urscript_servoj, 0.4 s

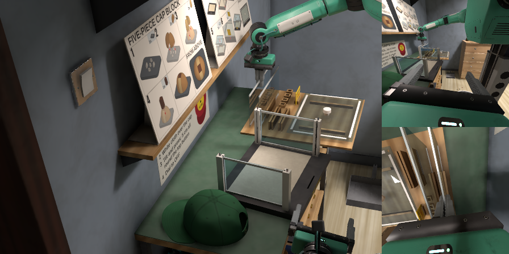R joints 94 60 -114 80 -84 70 -67, 626 -491 929, 0 0 -100, 100 -8 0, 3. L joints 37 97 -83 118 -1 67 -145, 300 329 1014, 0 -100 -5, -99 1 -16, 110. Torso joints 695. Base. Camera 250 1222 1810, 32 -79 -52, -94 -32 -9
servoj([1.6388, 1.0449, -1.9852, 1.4015, -1.4710, 1.2226, -1.1609]) # right
rq_move(249) # right
servoj([0.6490, 1.6967, -1.4513, 2.0585, -0.0226, 1.1692, -2.5241]) # left
rq_move(0) # left
set_torso([0.695])
set_base([0.000, 0.000, 0.0000])

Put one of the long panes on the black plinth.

servoj([1.6892, 1.0641, -1.9631, 1.4308, -1.4699, 1.2866, -1.1521]) # right
rq_move(255) # right
